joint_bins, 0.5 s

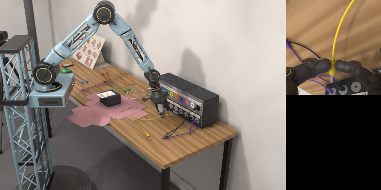R joints 1 41 1 109 -18 15 -71, 763 -13 81, 27 -6 -96, 4 100 -5, 6, tips 0 -17 159, 30 100 175, 0 12 161, -30 95 176. Torso joints 537. Base. Camera 611 -1929 1112, 1 91 -42, 100 -1 0

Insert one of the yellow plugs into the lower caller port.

163 138 171 116 107 138 71 0 128 128 128 128 128 128 128 128 128 128 128 128 128 128 128 128
